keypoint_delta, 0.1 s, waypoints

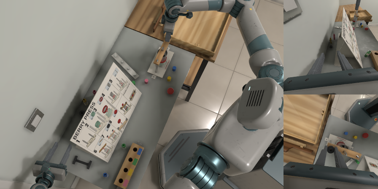R 145 1254 809, 0 100 0, -22 0 -97, 28. L -356 1237 216, 13 57 81, 99 0 -16, 53. Base. Camera 1434, 0 93 36, 100 0 0

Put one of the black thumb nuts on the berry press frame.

R499506500494501473507501528 L500499500500501499500501500 B500500500
